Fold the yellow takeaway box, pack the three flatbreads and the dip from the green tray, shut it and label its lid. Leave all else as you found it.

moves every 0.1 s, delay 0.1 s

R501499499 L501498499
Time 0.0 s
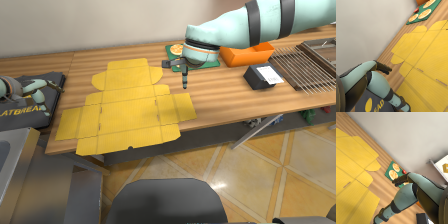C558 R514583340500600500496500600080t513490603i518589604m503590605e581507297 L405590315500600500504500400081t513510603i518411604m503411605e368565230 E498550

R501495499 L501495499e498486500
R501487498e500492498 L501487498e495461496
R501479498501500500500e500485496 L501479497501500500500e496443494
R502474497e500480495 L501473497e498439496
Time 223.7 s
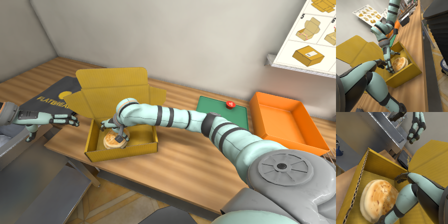C546 R452621329500600501408500538080t512478597i518600598m504601599e547591324 L411601313508600504412509453081t513531589i518390590m504390591e388575232 E468540

R521464502
R535467504
R548475508
R558483511499502500500
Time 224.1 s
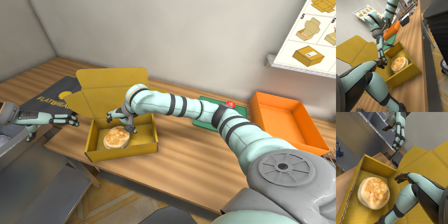C546 R467608332499600501408499538080t512478597i518600598m504601599e560583328 L411601313508600504412509453081t513531589i518390590m504390591e388575232 E468540

R563489513499505499500e560485491
R565494513499510499500e560484484
R565497514500515499500e560480479
R565498514500519499500e557474475
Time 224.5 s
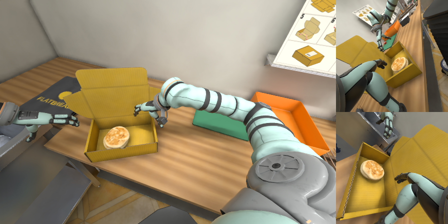C546 R494605338499600501414499551080t512478597i518600598m504601599e587575322 L411601313508600504412509453081t513531589i518390590m504390591e388575232 E468540

R564499514499521499500e554470471
R564499517500520499500
R563500520500518499500
R561500524500516499500e532462468
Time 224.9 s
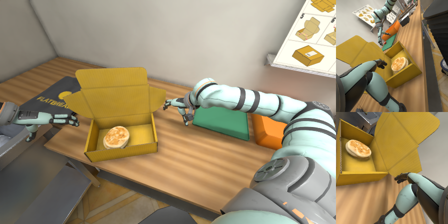C546 R521605346499600500433499574080t512478597i518600598m504601599e609559308 L411601313508600504412509453081t513531589i518390590m504390591e388575232 E468540

R558500529500513499500e523477472
R557501532500511499500e518492476
R558501534501511499500e514503479
R558501535501511499500e510508484
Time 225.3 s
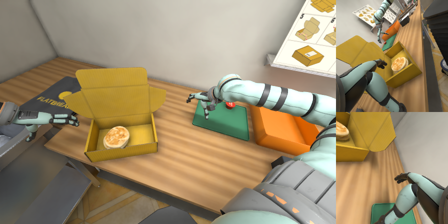C546 R546606360499600500447500585080t512478597i518600598m504601599e618554296 L411601313508600504412509453081t513531589i518390590m504390591e388575232 E468540

R557500535500510499500e507508488
R557500534501510499500
R557501534501510499500
R557502534501510499500
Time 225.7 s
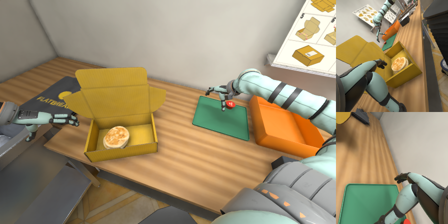C546 R570607376499600500459500591080t512478597i518600598m504601599e619558293 L411601313507600504412508453081t513531589i518390590m504390591e387575232 E468540

R556503534501510499500
R555508533501510499500
R552513531501510499500
R543518525501508499500
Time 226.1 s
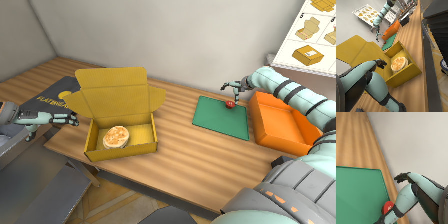C546 R593611391499600500473500596080t512478597i518600598m504601599e616562298 L411601313507600504412508453081t513531589i518390590m504390591e387575232 E468540

R532521518501506499500
R518514509
R507504502501502498500
R502500498
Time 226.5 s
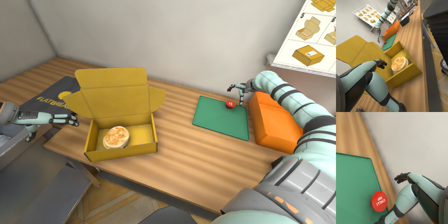C546 R601617397500600500478500598080t512478597i518600598m504601599e612567301 L411601313507600504412508453081t513531589i518390590m504390591e387575232 E468540

hold
R500498498500500500500
hold
R499504499t500505502i500494503m500495503
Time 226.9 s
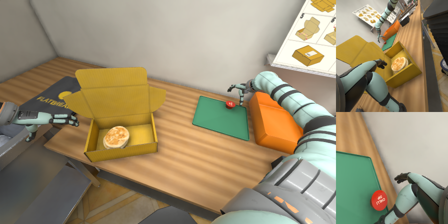C546 R602617397500600500478500598080t512478597i518600598m504601599e612567301 L411601313507600504412508453081t513531589i518390590m504390591e387575232 E468540

R498515500t500511506i500489507m500489507
R497522500t500512506i500488507m500488506
R497523499i500488505m500487504
R499520499t500507502i500493502m500489501
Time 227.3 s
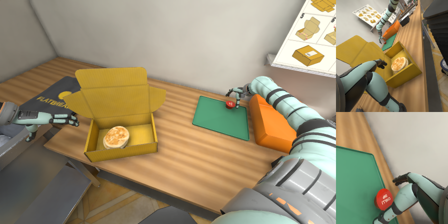C546 R601626397500600500478500598080t512489603i518588604m504589605e610573302 L411601313507600504412508453081t513531589i518390590m504390591e387575232 E468540

R500516499m500495501
R500511498i500496500m500496500
hold
Rt500502500i500498500m500501499
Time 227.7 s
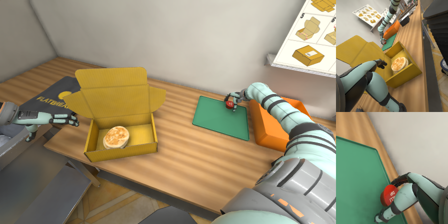C546 R601632397500600500478500598076t512493604i518582605m504582605e609576302 L411601313507600504412508453081t513531589i518390590m504390591e387575232 E468540

Rt500505502i500496501m500497500
Rt500504501i500501500m500499500
Ri500501500m500499500
Ri500501499
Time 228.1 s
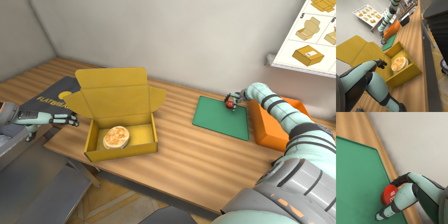C546 R601632397500600500478500598071t512498605i518581605m504582605e609576302 L411601313507600504412508453081t513531589i518390590m504390591e387575232 E468540

R499498498
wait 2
Ri500496500m500497500
Rt500506499i500490500m500492500
Rt500510499i500486500m500488500
Rt500510499i500492500m500488500
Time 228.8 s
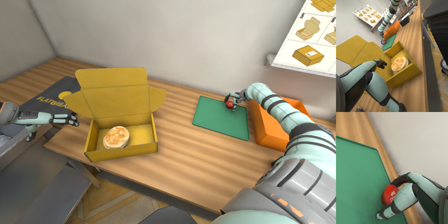C546 R601632397500600500478500598063t512500605i518575605m504577605e609576302 L411601313507600504412508453081t513531589i518390590m504390591e387575232 E468540

Rt500511500i500494500m500495500
Rt500505500i500497500m500495500
Rt500505500
Ri500498500m500498500
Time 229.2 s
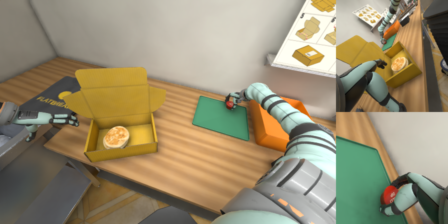C546 R601632397500600500478500598045t513510604i518567605m504569605e609576302 L411601313507600504412508453081t513531589i518390590m504390591e387575232 E468540

Rt500508500i500495500m500497500
Rt501512499i500493499m500496499
hold
Rt501511498i500493499m500493499
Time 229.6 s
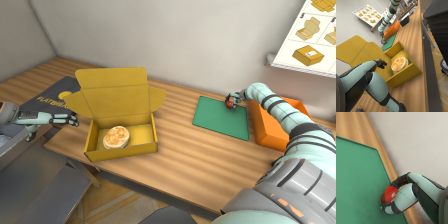C546 R601632397500600500478500598039t513514604i518564605m504568605e609576302 L411601313507600504412508453081t513531589i518390590m504390591e387575232 E468540

Rt500509499
Rt500506499i499496500m500495499
Rt499503500i499499501m500496500
R499496498t499502500i500500501m500497500
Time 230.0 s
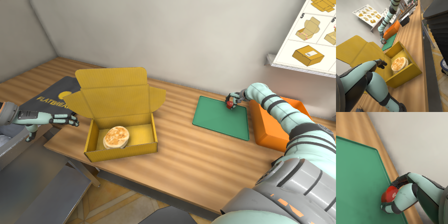C546 R601632397500600500478500598038t513514604i518563605m503567605e609576302 L411601313507600504412508453081t513531589i518390590m504390591e387575232 E468540

R498487498t499502500
R497476497t499502500
R492468493500498500500t500501500i500500499
R486464489500497500500
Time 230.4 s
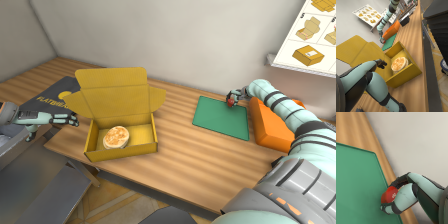C546 R599623396500600500477500597040t512512604i518563606m503567606e612571301 L411601313507600504412508453081t513531589i518390590m504390591e387575232 E468540

R477463483500496500500t500501500i500501500m500498500
R469466478500495500500
R461475474500495500500t499502500i499500500m500498499
R455484470499495501500i500499500
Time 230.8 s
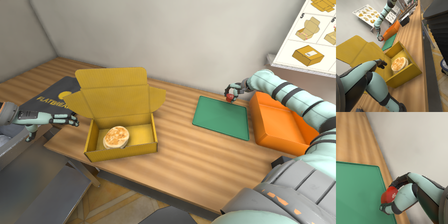C546 R586611388501600501471499596041t513512605i518564605m503567606e617559296 L411601313507600504412508453081t513531589i518390590m504390591e387575232 E468540

R451491467499495501500e505490493
R449495466499494501500t500503500i500499500e502494497
R448496466500494501500t500505500i500498500m500497500e499495502
R448496465500494500500e497492504
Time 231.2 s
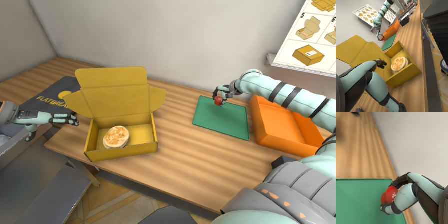C546 R564608373501600501463499593040t512512605i518563605m503567605e619556294 L411601313507600504412508453081t513531589i518390590m504390591e387575232 E468540

R448496464499495501500t500504500e494493509
R448495465499495501500t500502500i500499500e492490515
R447497465500494501500e488492520
R447496466500494501500t500501500i500501500e485499523 Le501500501
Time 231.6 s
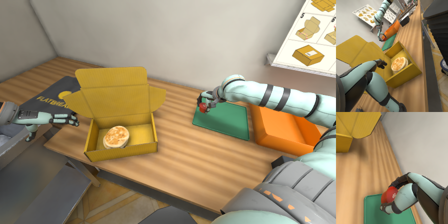C546 R542607358501600501456499590040t512512605i518563605m503567606e616552299 L411601313507600504412508453081t513531589i518390590m504390591e387575232 E468540

R448496467499495501500e481515526
R447496469499495501500e476531529
R444497474500494501500m500498500e466541533
R442497480500493500500e455543535
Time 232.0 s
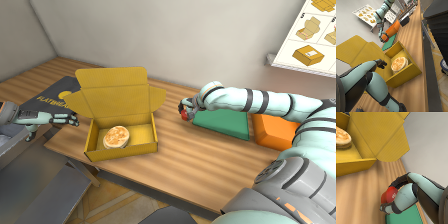C546 R519607346500600501450500586041t512512605i518564605m503567606e605563312 L411601313507600504412508453081t513531589i518390590m504390591e388575232 E468540

R440498484500494500500
R439498487500494501500t500501500
R442500488500494501500
R446504488500495501500
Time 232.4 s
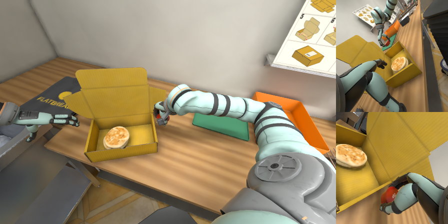C546 R493608339501600500442500581041t512512605i518564605m503567606e580577324 L411601313507600504412508453081t513531589i518390590m504390591e388575232 E468540

R456513490500497501500
R467523493500498501500
R479530495
R489533497
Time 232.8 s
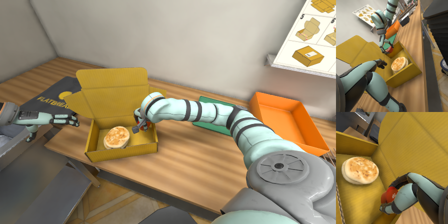C546 R477617336501600500439500579041t512512605i518564605m503567606e565587325 L411601313507600504412508453081t513531589i518390590m504390591e388575232 E468540

R496531498
R500527499
R502522500
R502517499
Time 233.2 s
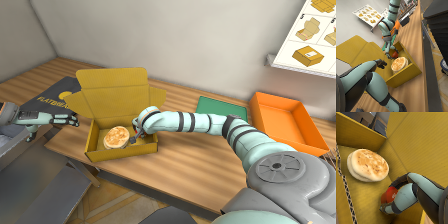C546 R476630336500600500439500579041t512512605i518564605m503567606e565593321 L411601313507600504412508453081t513531589i518390590m504390591e388575232 E468540

R501509499
hold
hold
hold
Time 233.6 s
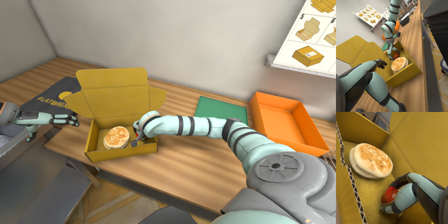C546 R476632336500600500439500579041t512512605i518564605m503567606e565595321 L411601313508600504412509453081t513531589i518390590m504390591e388575232 E468540

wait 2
R501499500
hold
R501499500
hold
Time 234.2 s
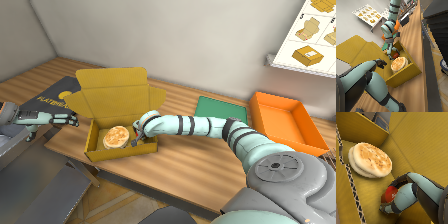C546 R476632336500600500439500579041t512512605i518564605m503567606e566595321 L411601313508600504412509453081t513531589i518390590m504390591e388575232 E468540

hold
hold
Lt500498502i500502502m500502502
Rt500501500m500499500 Lt500493507i500508507m500508507
Rt500499500m500501500 Lt500489509i500511509m500512509
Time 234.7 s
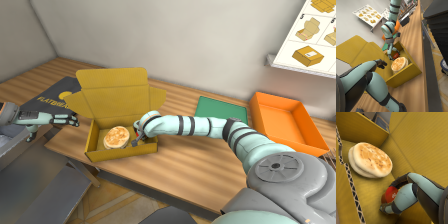C546 R476632336500600500439500579041t512512605i518564605m503567606e566595321 L411601313508600504412509453081t513529591i518392592m504392593e388575232 E468540

R501498499i500502500 Lt500490508i500512509m500512509
Rt500498500i500503500m500502500 Lt500493505i500513508m500513508
Rt500497500i500504500m500503500 Lt500496503i500513507m500512506
Rt500494500i500506500m500506500 Lt500496502i500513506m500513504
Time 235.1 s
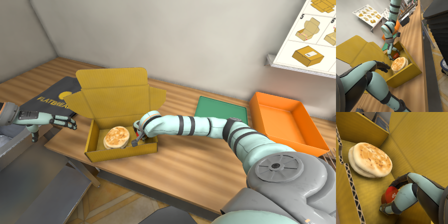C546 R476632336500600500439500579045t512510605i518566605m503569606e566594321 L411601313508600504412509453081t513519599i518407602m504407604e388575232 E468540

Rt500490500i500512500m500510500 Lt500495502i500512503m500512502
Rt500486500i500516500m500514499 Lt500493503i500510501m500511500
Rt500487499i500511500m500512499 Lt500492504i500510500m500511500
Ri500509499 Lt500490503i500504500m500505500
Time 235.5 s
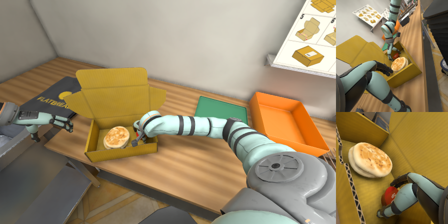C546 R476632336500600500439500579073t512496605i518582606m503582605e566594321 L411601313508600504412509453079t513512602i518421605m504421605e388575232 E468540

Ri500504500 Lt500489502i500504500m500504500
Lt500491501
Lt500494500
Lt500494500
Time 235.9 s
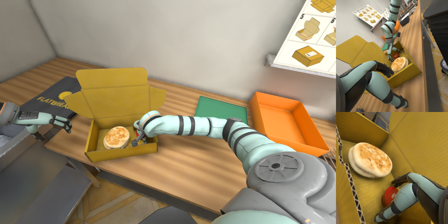C546 R476632336500600500439500579080t512493604i518586605m503585605e566594321 L411601313508600504412509453062t513500604i518425605m504425605e388575232 E468540

Lt500497500i500502500m500501500
Lt500487501i499509500m500505500
Lt500498500i499500500m500501500e498495501
Li500498500e495489500
L499498497502501500500m500498500e494489497
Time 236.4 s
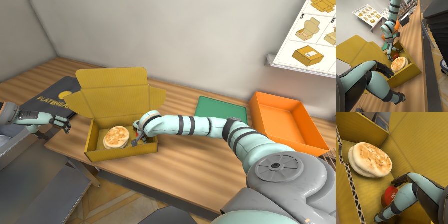C546 R476632336500600500439500579080t512493604i518586605m503585605e566594321 L411601313507600504412508453054t513494605i517427605m504427605e387572231 E468540

L496496490508506500500e493498487
L492494482515511501500
L489494477518513501500
L488494477518513501500
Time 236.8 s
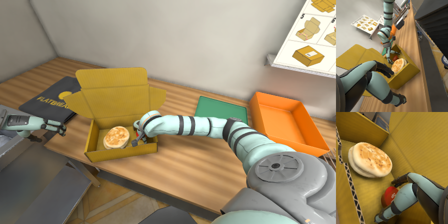C546 R476632336500600500439500579080t512493604i518586605m503585605e566594321 L408599307508597522406515468058t513496604i518425605m504426605e383574222 E468540

R500496499 L488494478518514501500
R500492499 L489495479518514501500
R501484499 L489495479518514501500
R501476498500499500500 L489495479517514501500
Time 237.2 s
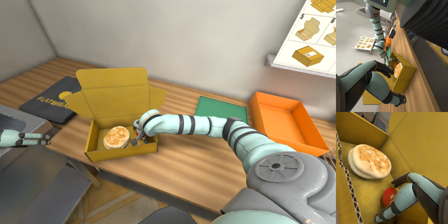C546 R476629336500600500439500579080t512493604i518586605m503585605e566593322 L403597299512588546402518493058t513496604i518425605m504426605e382580210 E468540

R500466496500498500500 L489495479517513501500
R500459492501496500500 L489495479518513500500
R498461485501490501500 L489495479518514501500
R496467478501483502500 L489496479518514501500
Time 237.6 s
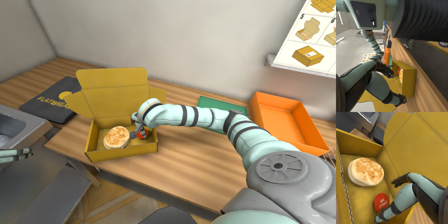C546 R476614333499600501433498574080t512493604i518586605m503585605e565587326 L398595290522573565403515517058t513496604i518425605m504426605e383584201 E468540

R495475473502476503500 L489495480518513501500
R493481470502472504500 L489495481517513501500
R493486471502473504500 L490496483516512501500
R494488474502476503500 L493495485514512501500e506512502
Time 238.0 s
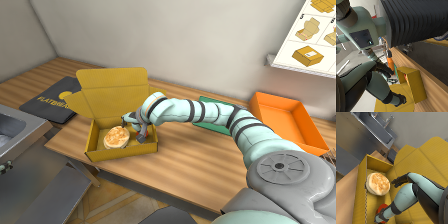C546 R473605321493600504410492544080t512493604i518586605m503585605e566584327 L393593282535554576408505539058t513496604i518425605m504426605e384587196 E468540

R495490479501480503500 L494497489511508501500e519531518
R498494489500489502500 L497500495506503501500e519528519
Le508510510
R501499499
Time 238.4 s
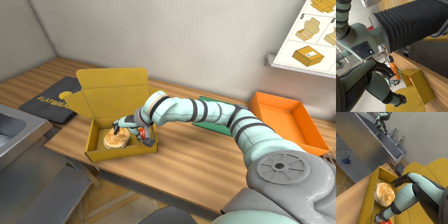C546 R471603315490599503404490527080t512493604i518586605m503585605e567583327 L392592280540546579411499545058t513496604i518425605m504426605e389596200 E468540

hold
hold
hold
R501494499e501489502 L501493499e500495502
R501485499501500500500e503472504 L502481498501500501500e501486501
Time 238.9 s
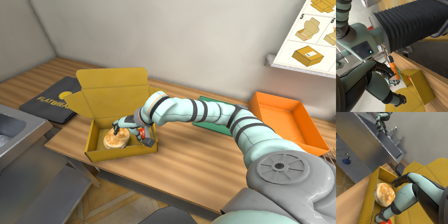C546 R471603315490599503404490527080t512493604i518586605m503585605e567582328 L392592280540547579411500545058t513496604i518425605m504426605e389595201 E468540

R502478499e504461503 L503469496502500501500e501476499
R502474498e504459501 L503463495502500501500e500472499
R501474498e503461501 L503464496502500502500e500472500
R500478500e502465500 L499485502498500499500e499471499
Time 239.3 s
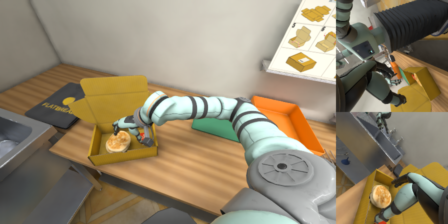C545 R469602318490599504404489526080t512493604i518586605m503585605e566573332 L390587282539545580411497545058t513496604i518425605m504426605e387593203 E468540

R500484501e503471498 L496500504496500497500e501474500
R500492501499500500500e503480497 Le503483501
Re501491499 L500500500
hold
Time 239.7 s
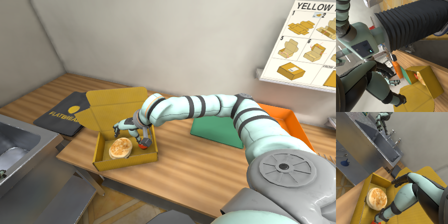C543 R467605322490599503404490526080t512493604i518586605m503585605e565573334 L387595286540547579411500545058t513496604i518425605m504426605e386594205 E468540

hold
hold
R501498499
B502502494
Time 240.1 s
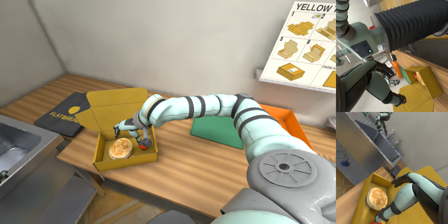C543 R467605321490599503404490527080t512493604i518586605m503585605e565572334 L387594285540547579411500545058t513496604i518425605m504426605e386594205 E468540

B507508480
B513514464
B518519450
B522523440
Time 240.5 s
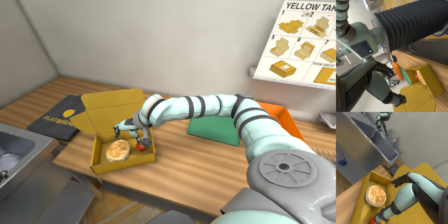C543 R466605322490599503404489526080t512493604i518586605m503585605e564572334 L387594286540547579411500545058t513496604i518425605m504426605e382594209 E468540

B524524435
B524524436
B521522442
B516518453
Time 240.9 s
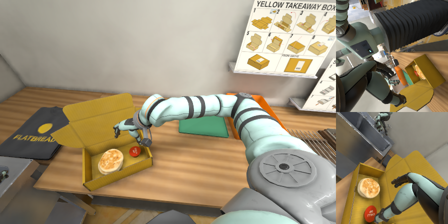C543 R467605322490599503404490527080t512493604i518586605m503585605e567572333 L387595286540547579411500545058t513496604i518425605m504426605e385594208 E468540

B511512468
B505505486
hold
hold
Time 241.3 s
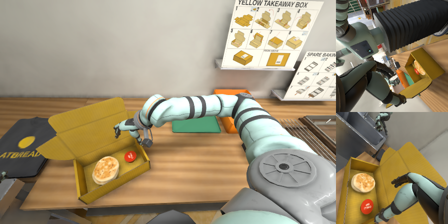C543 R468605321490599503404490527080t512493604i518586605m503585605e567572334 L388595285540547579411500545058t513496604i518425605m504426605e387594205 E468540

hold
hold
hold
hold
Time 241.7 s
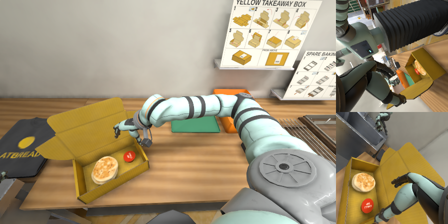C543 R467605322490599503404489526080t512493604i518586605m503585605e565572335 L387594286540547579411500545058t513496604i518425605m504426605e386594205 E468540

hold
hold
E501500
E516503
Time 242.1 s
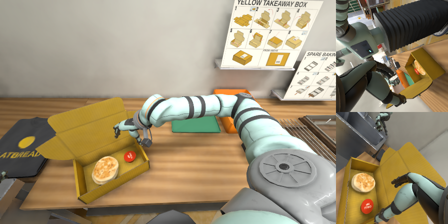C543 R467605321490599503404489527080t512493604i518586605m503585605e565572334 L387594285540547579411500545058t513496604i518425605m504426605e386594205 E468540

E545507
E577512
E599515
E601516
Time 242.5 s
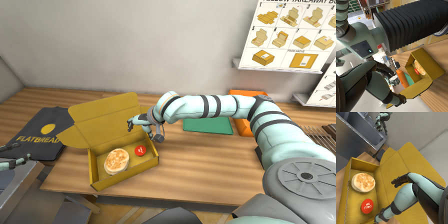C546 R487604327491599505412490546080t512493604i518586605m503585605e586571319 L402593308555547569422500563058t513496604i518425605m504426605e384593230 E480542

E582513
E550508
hold
hold
